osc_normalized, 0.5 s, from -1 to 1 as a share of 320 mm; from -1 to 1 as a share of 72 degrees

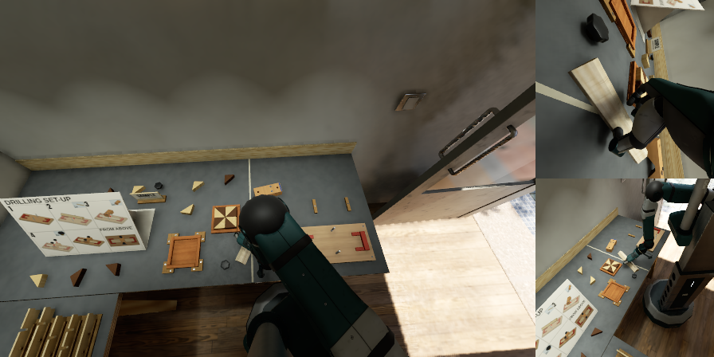R 65 463 12, 37 24 -90, -50 87 2, 33, tips 15 14 108, 16 80 109, 6 44 74. Base. Head 53 60. Camera -20 227 955, 30 39 -87, 79 -61 0

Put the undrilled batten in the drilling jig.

[0.000, -0.002, -0.044, 0.000, 0.000, 0.000, 0.32, 0.000, 0.000, 0.000, 0.000, 0.000, 0.000, 0.000, 0.000, 0.000, 0.000, 0.000, 0.000, 0.000, 0.000]
